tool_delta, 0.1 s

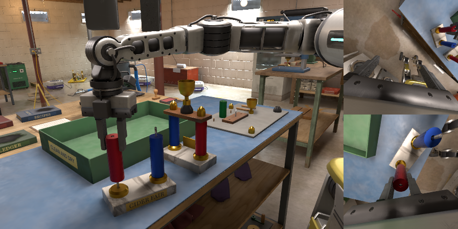R -141 236 532, 0 100 0, 98 0 -19, 33. L -34 -17 238, 0 100 0, 19 0 98, 110. Base. Camera 1245, -1 30 95, 100 3 0

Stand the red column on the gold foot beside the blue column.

R500500521500500500490 L500500500 B500500500
